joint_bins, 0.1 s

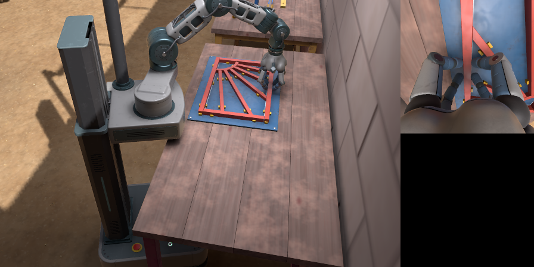R joints -73 69 44 82 0 55 -113, 569 190 38, 0 0 -100, -45 89 0, 32, tips 0 -26 155, 25 0 156, 0 26 155, -26 0 155. Torso joints 582. Base. Camera 100 -1155 980, 9 74 -66, 99 -12 0

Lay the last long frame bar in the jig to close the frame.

128 128 122 127 128 135 128 92 128 120 129 137 128 129 128 137 129 119 128 129 128 128 128 128
